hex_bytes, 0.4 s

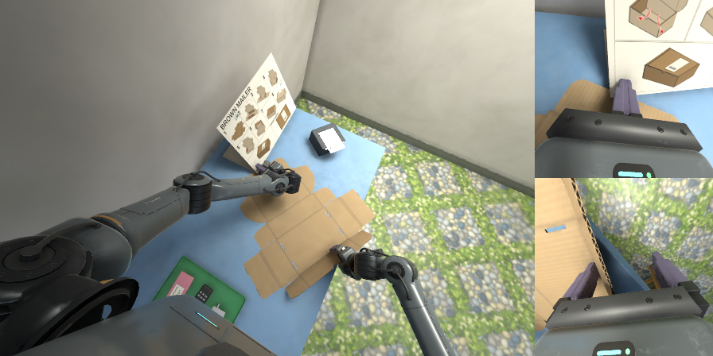R 293 862 -11, -3 100 6, 54 6 -84, 94. L -36 838 380, -60 56 57, 68 -1 73, 0. Base. Camera 1673, 0 93 36, 100 0 0

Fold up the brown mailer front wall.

800800800800800800000800800800800800800FF6800800800
